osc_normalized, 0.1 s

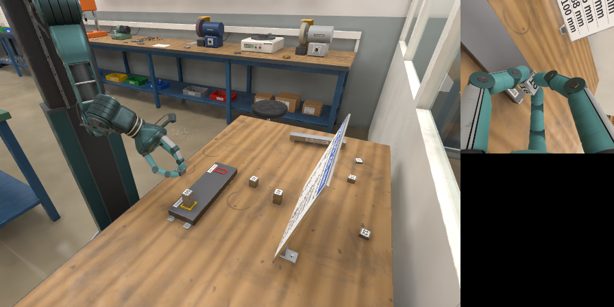R 499 65 132, 76 25 -60, 55 -73 41, 13, tips 0 -20 152, 3 2 150, -18 11 152. Base. Camera 999 -226 540, -60 59 -55, 71 71 -1

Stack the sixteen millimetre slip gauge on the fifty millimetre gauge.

[-0.004, -0.040, 0.007, -0.005, -0.007, -0.002, 1.00, 0.000, 0.000, 0.000, 0.000, 0.000, 0.000, -0.001, -0.007, -0.002, 0.000, 0.000, 0.000]
